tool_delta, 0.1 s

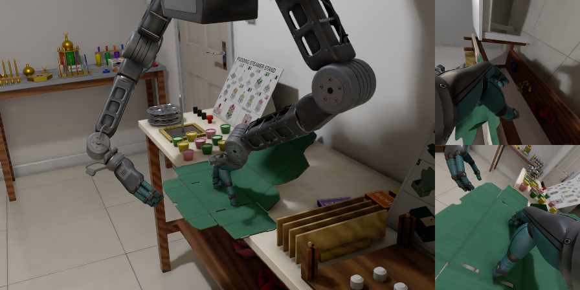R -12 615 1244, 0 100 1, -35 -1 94, 96, tips 14 -16 120, 21 107 122, 3 112 120, -12 112 118. L -243 648 1323, 59 72 38, -42 -13 90, 70, tips 15 -4 124, 21 -89 125, 4 -89 125, -12 -90 122. Base. Camera 1427, -2 35 94, 100 5 0

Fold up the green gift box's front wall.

R499499508500500500499t501514504i500498501m501498501r500500500 L493494518499494498501t500500500i500500500m500500500r500500500 B500500500
